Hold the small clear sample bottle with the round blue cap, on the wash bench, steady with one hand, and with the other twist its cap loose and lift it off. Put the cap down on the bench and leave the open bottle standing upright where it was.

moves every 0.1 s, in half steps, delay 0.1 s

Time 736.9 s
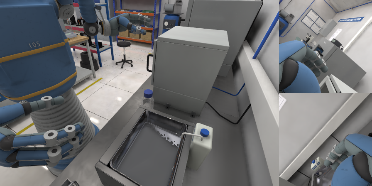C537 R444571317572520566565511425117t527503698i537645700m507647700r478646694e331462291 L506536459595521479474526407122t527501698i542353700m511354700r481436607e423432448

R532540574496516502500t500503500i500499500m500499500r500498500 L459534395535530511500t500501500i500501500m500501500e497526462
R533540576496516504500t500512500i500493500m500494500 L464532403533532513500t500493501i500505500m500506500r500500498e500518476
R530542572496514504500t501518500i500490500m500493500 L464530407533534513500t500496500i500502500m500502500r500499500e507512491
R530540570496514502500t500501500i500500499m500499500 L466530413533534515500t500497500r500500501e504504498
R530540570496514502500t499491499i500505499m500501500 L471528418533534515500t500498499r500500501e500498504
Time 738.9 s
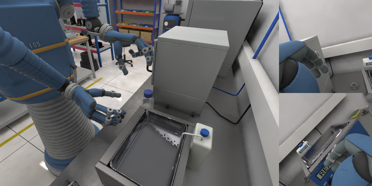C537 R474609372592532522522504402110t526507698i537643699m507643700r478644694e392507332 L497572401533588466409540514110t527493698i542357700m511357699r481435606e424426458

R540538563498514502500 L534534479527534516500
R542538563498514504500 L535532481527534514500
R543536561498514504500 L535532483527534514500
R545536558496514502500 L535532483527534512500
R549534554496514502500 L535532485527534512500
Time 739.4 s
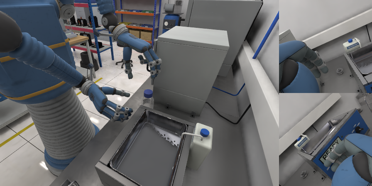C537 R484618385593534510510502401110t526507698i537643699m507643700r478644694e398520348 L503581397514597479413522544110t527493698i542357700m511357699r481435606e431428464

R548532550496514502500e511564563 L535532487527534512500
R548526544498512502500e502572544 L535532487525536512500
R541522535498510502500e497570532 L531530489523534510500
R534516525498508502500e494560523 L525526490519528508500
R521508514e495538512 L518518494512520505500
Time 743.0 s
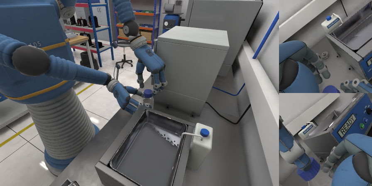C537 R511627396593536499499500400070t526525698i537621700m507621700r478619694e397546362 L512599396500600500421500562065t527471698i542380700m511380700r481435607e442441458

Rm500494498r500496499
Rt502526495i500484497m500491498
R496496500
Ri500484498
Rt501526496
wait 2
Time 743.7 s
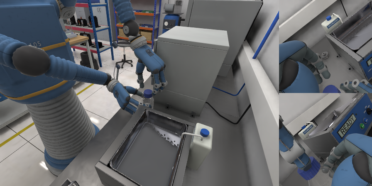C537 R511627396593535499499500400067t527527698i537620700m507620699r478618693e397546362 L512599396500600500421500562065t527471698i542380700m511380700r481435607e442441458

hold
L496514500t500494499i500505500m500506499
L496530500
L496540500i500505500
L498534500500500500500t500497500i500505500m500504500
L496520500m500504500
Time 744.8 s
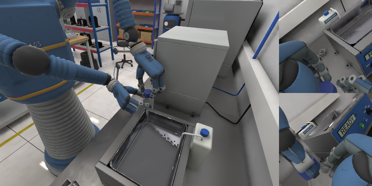C537 R511627396594535499499500400067t527527698i537620700m507620699r478618693e397546362 L512607396500600500421500561044t527462698i542392700m511391699r481435607e446446456

L496496498500468498500t500497500i500501500m500501500r500500499
L494496499502472498500t502486497i499504498m499506498r500500496
R496496498 L496496500502478498500t503476495i499508498m499511497r500500495
L498496500502480500500t504475494i498511497m499512496r500500495e472518452
L500496502502480500500t505476494i498512497m500514495r500500495
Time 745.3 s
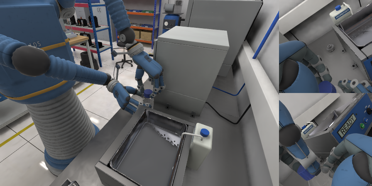C537 R511627396594535500500500400067t526527698i537620700m507620699r478618693e397546362 L512607396500600500410500544040t524459697i542395699m511391699r481435602e435446442

L498496502502480500500t506476494i498512497r500499495
R496496498 L498496500502480498500r500499496
L496496500500480498500t507475494r500499496
L498496500502480498500m499514496r500499496e466526449
L498496502502478500500
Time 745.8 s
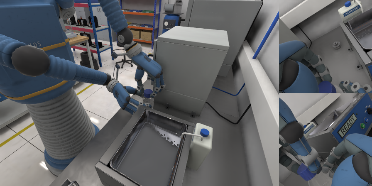C537 R511627396594535500500500400067t526527698i537620700m507620699r478618693e397546361 L512607396500600500405500531040t524459697i542395699m512392699r481434594e428448435

L498496500502478500500t507475494r500499496
L498496500502480500500
L496496502502480498500r500498498e464532449
L496496500500480498500e470530458
L498496500500482498500e481526469
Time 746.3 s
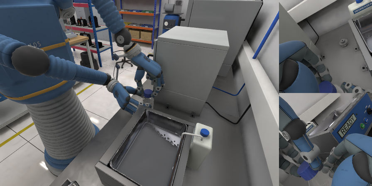C537 R511627396593535500500500400067t526527698i537620700m507620699r478618693e397546362 L512607396500600500401500517040t527460698i542395699m511393700r481432590e420450427

L498496500500484498500e488524475
L496496502502486500500e492522479
L496496502500486500500
L496496500500486500500
L494498503500488498500e514512499
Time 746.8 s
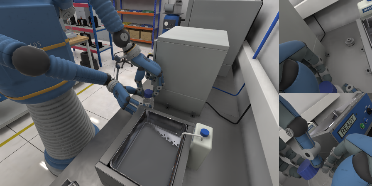C537 R511627396593535500499500400067t527527698i537620700m507620699r478618693e397546362 L513606396500600500400500507040t528460698i542395699m511393699r481431590e419451425

L492496505502488498500e527506512
L494498504500488500500e534504517
L494498503500488500500
L496498500500488500500
L496496500500488500500
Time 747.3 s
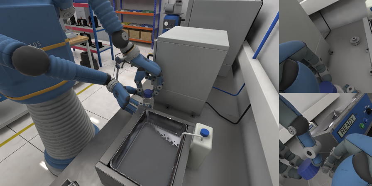C537 R511627396593535500499500400067t527527698i537620700m507620699r478618693e397546362 L512607396500600500400500497040t528460698i542395699m511393699r481431590e419451425

L496496500500488500500
L496496500500488500500
L494496501500488500500
L496496500500488500500
L496496500500488500500
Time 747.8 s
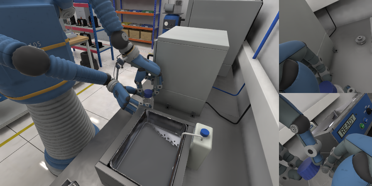C537 R511627396593535500499500400067t527527698i537620700m507620699r478618693e397546362 L512607396500600500401500487040t529460698i542395699m511393699r481431590e423451428

L496496500500488500500t501475494
L496496500500488500500
L496496500500488500500
L496496500500488500500
L496496498500482500500
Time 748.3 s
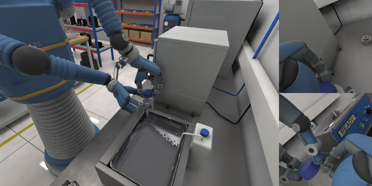C537 R511627396594535499499500400067t527527698i537620700m507620699r478618693e397546362 L512607396500600500402500478040t528460698i542395699m511393699r481431590e425451430

L498496498500452498500
L498496500500418498500e550558496
L496496500500394500500e555580487
L494498501500386502500
L492498499500386502500e587614505
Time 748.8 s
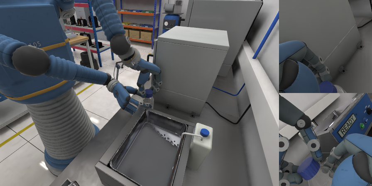C537 R511627396593536500499500400067t527527698i537620700m507620699r478618693e397546362 L513606396501600500430501429040t528460698i542395699m511393699r481431590e432460428

L492498497498388502500e611630525
L494496499498390502500e620646542
L498496502498392502500e606658539
L501498506498396502500t500475494
L498498504496398500500
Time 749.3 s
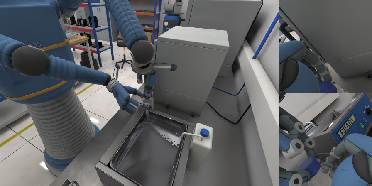C537 R510627395594535499499500400067t527527698i537620700m507620699r478618693e397546361 L512606395501600501497501400040t528460698i542395700m511393700r481431590e449480433

L496496504496406500500e539652509
R496496500 L492496503496416500500
L492498505498430500500
L493498507498454500500
hold
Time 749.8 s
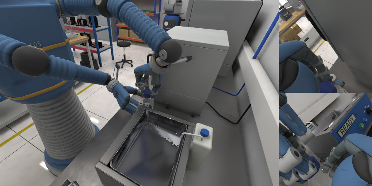C537 R511627396593535500499501400067t527527698i537620700m507620699r478618693e397546361 L513606396500600501560501420040t527460698i542395700m511393700r481431590e457508436

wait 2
Rt500526496i499484497
hold
Lt500487498i499506499m500506498
Lt499500500i500501500m500501500
Lt500501500i500499500m500499500
Lt500502500i500497500m500498500
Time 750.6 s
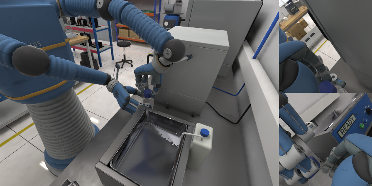C537 R511627396593536499499500400067t527527698i536620700m507620699r478618693e397546362 L513606396500600501562501422043t527461698i542393700m511392700r481431590e458509437

Lt500503500i500496500m500496500
Lt500508500i500491500m500491500r500502504
Lt499507500i499488500m500490500r500502508
Lt499504500r500502508
R498496498500500500500 Li499497500m500499500r500501509
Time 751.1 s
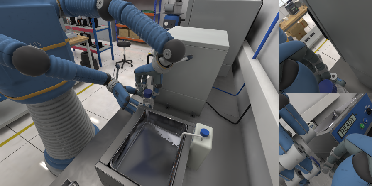C537 R511627396593536499499500400067t526527698i536620700m507620699r478618693e397546362 L513607396500600500562501422062t527469698i542380700m511380700r481434598e458509437

Li500501500r500502508
L493494507500510500500i500502500e496530494
L492494505500532500500r500501503e496502498
L492496505500556500500e494466501
L492494501500578498500
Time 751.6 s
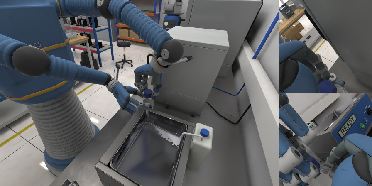C537 R511627396593536499499500400067t526527698i536620700m507620699r478618693e397546362 L513607396499600500554500416061t527469698i541382700m511382700r481436606e458507437

L494492501500590498500
L494492501500596500500
L496492500500600500500
L498494502502602500500
L498494500502604500500
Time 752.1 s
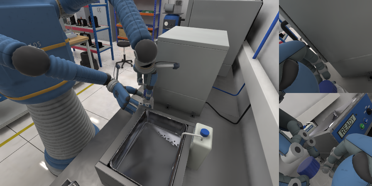C537 R511627396593536499499500400067t526527698i536620700m507620699r478618693e397546362 L512607396500600499480499402061t527469698i541382700m511382700r481436606e456480442

L498494500502608498500e487418531
L496494500500614500500
L496494500500618500500
L496492500500622500500
L496494498500624500500e508442574
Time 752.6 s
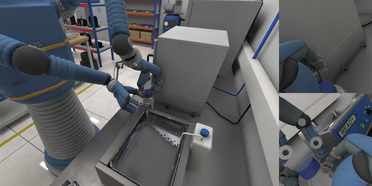C537 R511627396593536499499500400067t526527698i536620700m507620699r478618693e397546362 L513606396500600500412500452061t527469698i541382700m511382700r481436606e454460453

L496494498500624500500
L494496501500624500500
Rt500527495r501498500 L494496501498620500500
L494496503498612500500
L494496504498590500500
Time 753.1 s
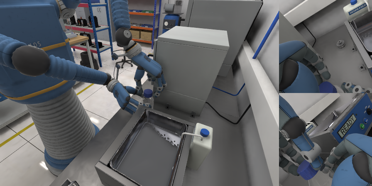C537 R511627396593536499499500400067t526527698i536620700m507620699r478618693e397546362 L512606395500600501406500534061t527469698i541382700m511382700r481436606e456452469

L496496504498554500500
hold
hold
hold
hold
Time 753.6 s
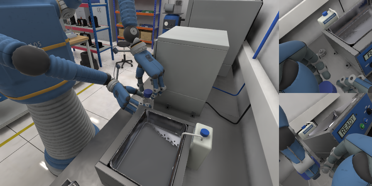C537 R511627396593536500499500400067t526527698i536620700m507620699r479618694e397546361 L512606396500600501422499563061t527469698i541382700m511382700r481436606e461453482

L498496502
hold
R496496500
L498496500
hold
hold
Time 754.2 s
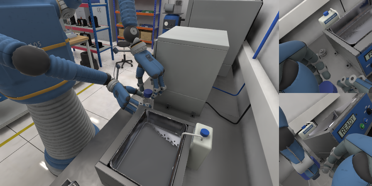C537 R511627396593536499499500400067t526527698i536620700m507620699r479618694e397546361 L512606396500600500422500562061t527469698i541382700m511382700r481436606e462453482

hold
Lt500495500i500505500m500506500
hold
Lt500495500i500506500m500506500
Lt500496500i500505500m500506500
Lt500496500i500505500m500506500
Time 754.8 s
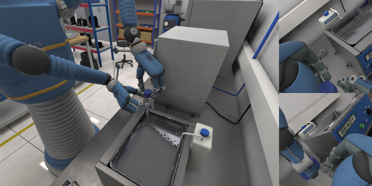C537 R511627396593536499499500400067t526527698i536620700m507620699r479618694e397546361 L512606396500600500422500562049t527463698i541389700m511389700r481436606e462453482

Lt500501500i500506500m500506500
Li500506500m500501500
Li500506500
L496498500t500493499i500501499m500503498
Lt501483497i499505498m500508497r500499497
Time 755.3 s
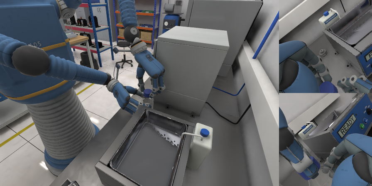C537 R511627396593536499499500400067t526527698i536620700m507620699r479618694e397546361 L512606396500600500422500562045t527464698i542395700m511393700r481436606e462453482

Lt502474494i499509497m499512496r500500495
Lt502473494i499512497m499513496r500500495
L496496500500488500500m499514496r500500495e503510486
L498496500500464500500i498512497r500499495
L498496500500434500500r500499496
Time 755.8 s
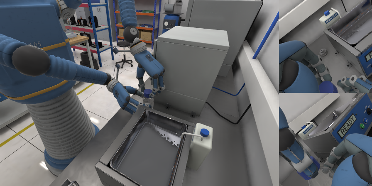C537 R511627396593536500499500400067t526527698i536620700m507620699r479618694e397546361 L513606396500600500417500556040t527461698i542395699m511394700r481435598e462453481

L498496498500408500500r500499496
L498496498502388500500r500499496e457512371
L496496498502378500500
L494496501504374500500r500499496
L494498503504374500500
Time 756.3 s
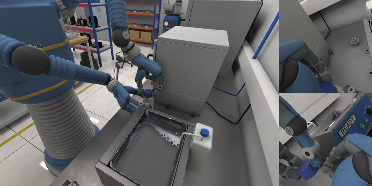C537 R511627395593536500500500400067t526527698i537620700m507620699r479618694e397546361 L513606396500600499402500480040t526461698i542395699m510394700r481433592e453454459

L494498501504374500500r500498498
L494498499502376500500
L494498499502380500500
L494498499500386500500
L494498499500392502500
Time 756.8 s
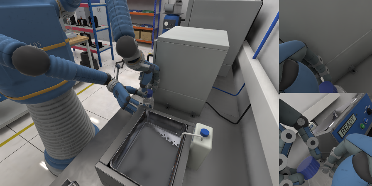C537 R511627396593536500499500400067t526527698i537620700m507620699r479618694e397546362 L513606396501600500449500414040t526461698i541395699m510394700r481431590e453468446

L496498498500396500500
Rt502527495m501491497r499498500 L496498500500398500500
L496498500498400500500
L496498502498404500500
L496498504498412500500
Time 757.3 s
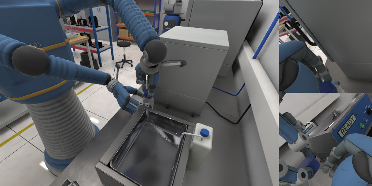C537 R511627396593536500499500400067t527527698i537620700m508620699r478618694e397546361 L512606396500600501532501405040t526461698i542395699m510394700r481431590e458497438

L494498504500424500500
L492498505498450498500
L492498505
hold
hold
